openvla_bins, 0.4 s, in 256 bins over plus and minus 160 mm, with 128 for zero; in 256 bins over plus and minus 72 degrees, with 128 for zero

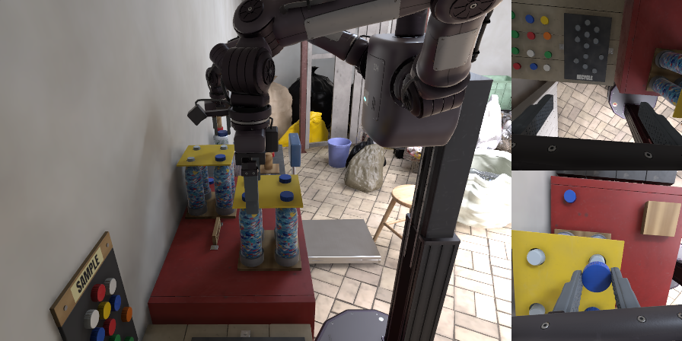R -124 -146 1266, 3 85 52, 99 -10 11, 36. L -3 34 611, 4 90 43, 3 -44 90, 110. Base. Camera 1602, -4 -90 -43

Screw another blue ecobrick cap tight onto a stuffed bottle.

129 138 134 128 128 128 51 128 128 128 128 128 128 255 128 128 128
